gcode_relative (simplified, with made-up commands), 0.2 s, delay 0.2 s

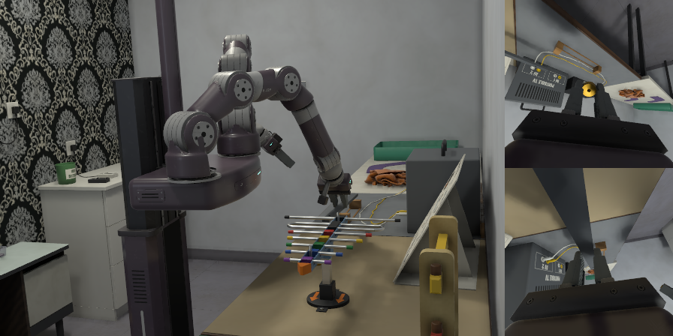R 341 322 121, 6 67 -74, -100 10 0, 21. L 128 568 212, 62 32 -72, -46 89 0, 24. Base. Camera 586 -1508 535, -27 95 -16, 96 27 -6

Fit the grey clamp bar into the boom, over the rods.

T1 G91 G1 X-0.3 Y-0.1 Z0.2 A0.0 B0.0 C0.0 S0.0
T2 G91 G1 X0.1 Y-0.5 Z0.3 A0.0 B0.0 C0.0 S0.0
M100 (base) -1.7 -6.4 0.0
